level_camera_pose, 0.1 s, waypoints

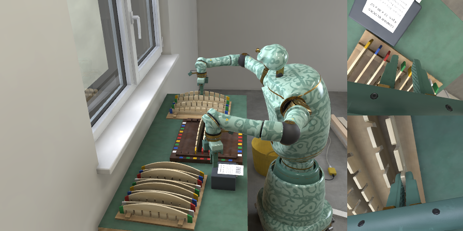R 143 917 2142, -1 100 0, 20 0 98, 5. L 124 835 1183, 1 100 -1, 20 -1 -98, 25. Base. Camera 1001, -3 45 89, 100 6 0
R536729785499600500520500598005 L531709546501600499520499402025 B500500500

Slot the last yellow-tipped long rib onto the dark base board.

R536719785500600500519500598000 L531709546501600499519499402025
